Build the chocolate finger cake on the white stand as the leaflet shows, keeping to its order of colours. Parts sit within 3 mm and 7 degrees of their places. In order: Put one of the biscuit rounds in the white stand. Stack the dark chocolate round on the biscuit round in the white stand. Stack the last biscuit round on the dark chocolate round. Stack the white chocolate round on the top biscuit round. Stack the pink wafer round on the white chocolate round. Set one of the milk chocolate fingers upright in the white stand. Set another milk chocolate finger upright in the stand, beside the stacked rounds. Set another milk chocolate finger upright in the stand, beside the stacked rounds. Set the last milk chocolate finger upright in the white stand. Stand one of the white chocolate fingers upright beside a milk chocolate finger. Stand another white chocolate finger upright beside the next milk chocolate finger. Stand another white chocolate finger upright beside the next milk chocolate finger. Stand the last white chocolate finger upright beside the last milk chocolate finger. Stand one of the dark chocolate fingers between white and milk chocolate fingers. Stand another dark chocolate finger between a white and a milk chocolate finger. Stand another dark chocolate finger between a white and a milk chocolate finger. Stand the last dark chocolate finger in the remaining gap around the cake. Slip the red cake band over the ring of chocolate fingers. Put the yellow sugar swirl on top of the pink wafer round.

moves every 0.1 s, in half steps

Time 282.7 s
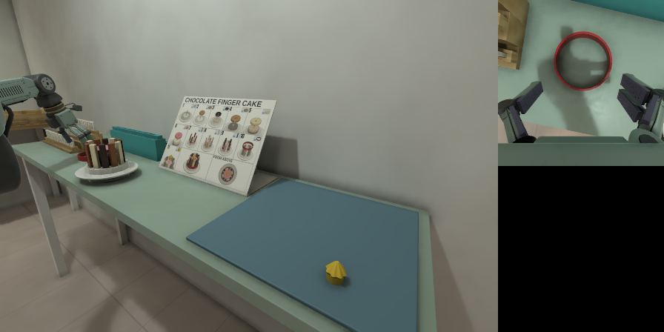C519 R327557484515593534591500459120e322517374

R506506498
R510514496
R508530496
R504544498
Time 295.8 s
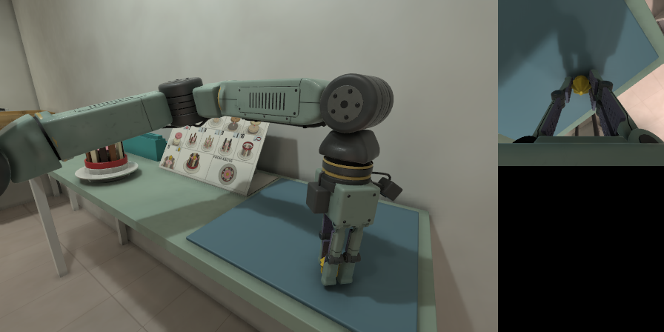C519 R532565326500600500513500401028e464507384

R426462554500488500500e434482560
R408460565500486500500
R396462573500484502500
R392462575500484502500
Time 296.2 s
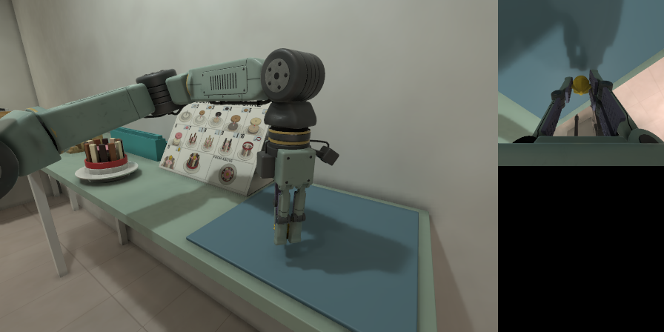C519 R513556340501600500524500403028e448503398

R396462573500484502500
R396462573500484502500
R394462573500484502500e382492539
R392462575500484504500e376498533
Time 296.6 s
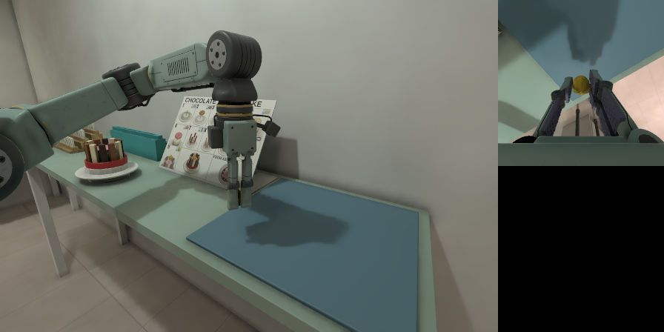C519 R492548355501600500534499406028e423499409

R394462573500482504500e372500525
R394460573500482502500e370502515
R394460573500484502500
R396462575500484502500e364490489
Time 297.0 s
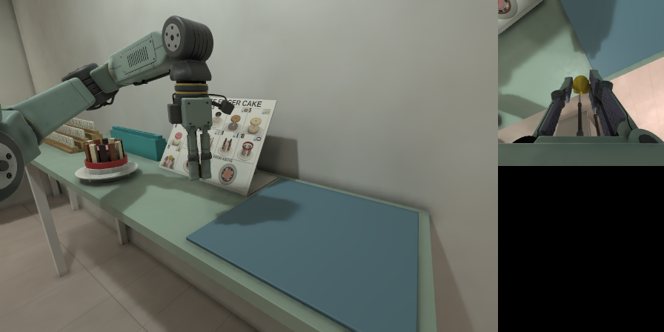C519 R470540370501600500545499411028e396500412

R394462575500484504500e358478473
R394464573500484504500e364486465
R392470575500484502500e364486449
R394480575500484502500e370494443
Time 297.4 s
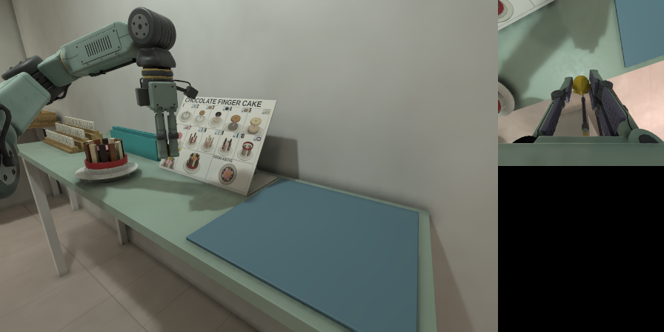C519 R449534386501600500556499417028e366498406

R394490575500484502500e378490431
R394498575500484502500e390498429
R394500573500484502500e404492423
R394500573500484502500e418506431
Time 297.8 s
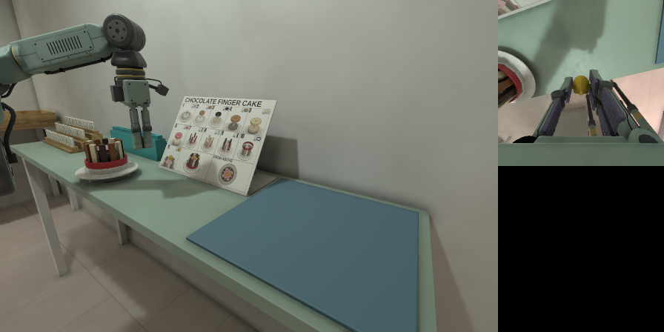C519 R427533401501600500565499424028e343497391

R396498573500484502500e430494426
R396500575500484500500e442494430
R394500575502482502500e450504440
R396500573502484502500e464490442
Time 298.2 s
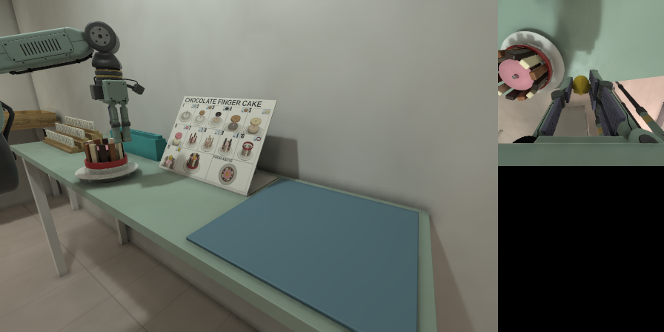C519 R405533416501600500573499432028e329498377

R396500573500484502500e472486448
R396500573500484502500
R404510567502486500500
R414518561502486500500
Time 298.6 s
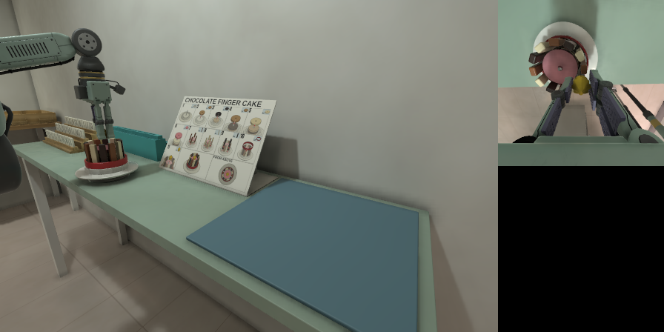C519 R387534429501600499580499439028e324498369

R440520542502490502500
R470518524
R490512510
hold
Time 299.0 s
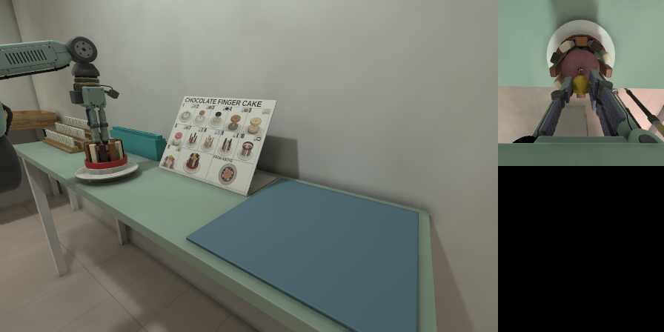C519 R379537435500600500582500443028e323500369

hold
hold
R506500506
R508500512
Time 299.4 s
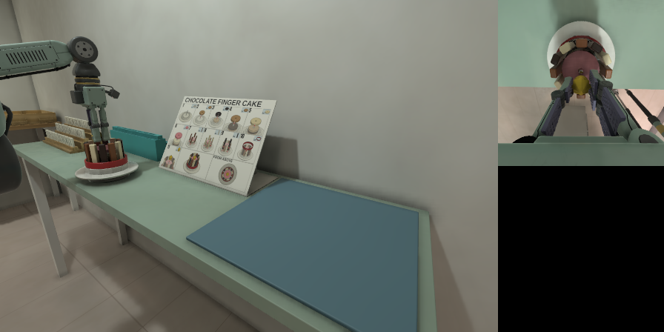C519 R379537436500600500582500443028e323500369

R510502514
R508506514
R506514508
R502520502
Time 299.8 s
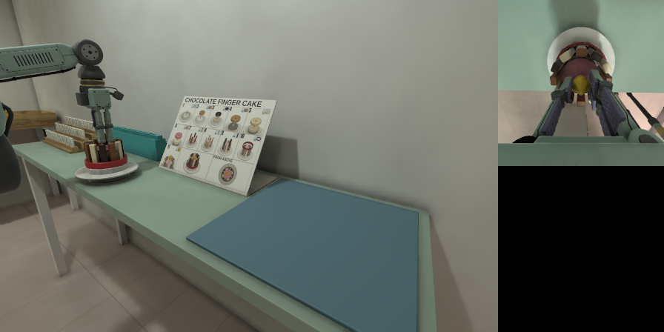C519 R381539438500600500582500443028e324501372

R500524500
R500524500
R500518500
R500510500
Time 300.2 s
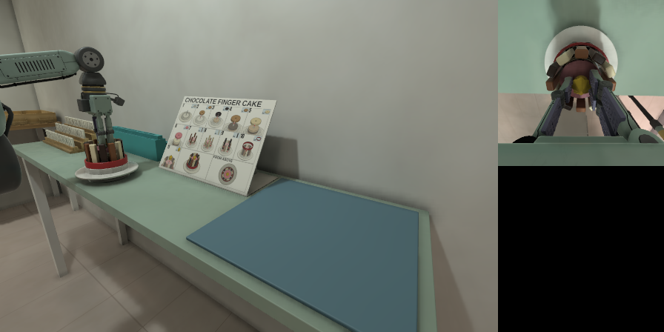C519 R381543438500600500582500443028e324503372

R500504500
hold
hold
R500500500500500500514
hold
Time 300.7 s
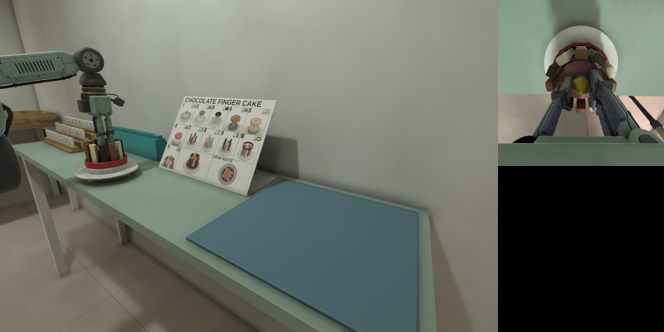C519 R381544438500600500582500443028e323503371

hold
hold
hold
hold
R500498500
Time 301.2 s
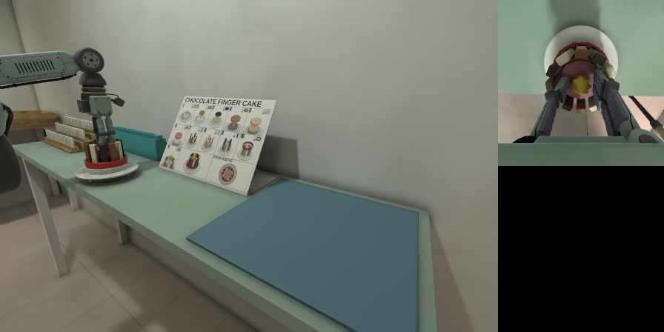C519 R381544438500600500582500443042e323503371

R500488500
R500474500
R500446500
R500422498
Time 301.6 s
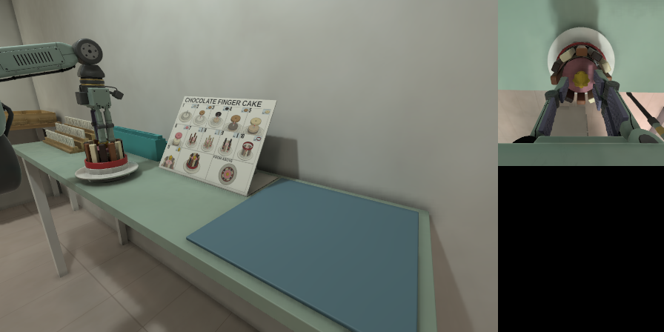C519 R381538438500600500582500443042e324500372

R504418484
R506432464500500500540
R510462434500500500540
R513484408498500500540
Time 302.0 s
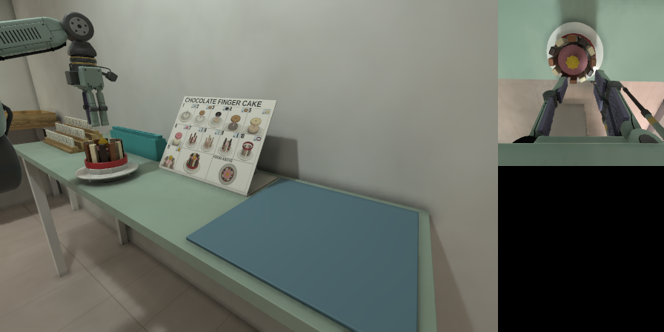C519 R382524431500600501582500443047e325493368

R515498398498500500540
R515500406498500500536
R512502436
R506502466
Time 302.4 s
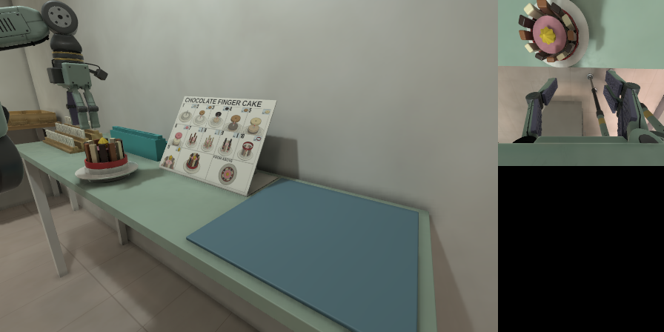C519 R385524412499600501582501443085e320493357

R502502486
hold
hold
hold
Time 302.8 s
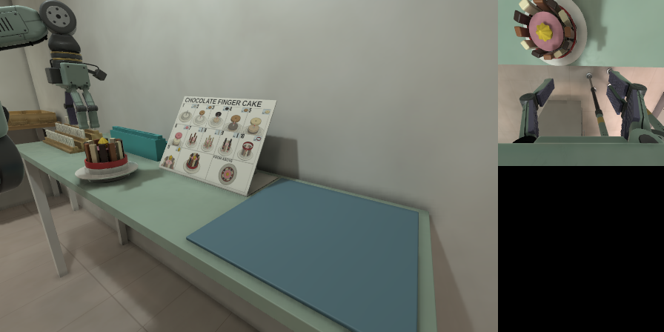C519 R385524411500600500582500443090e320493356

hold
hold
hold
hold
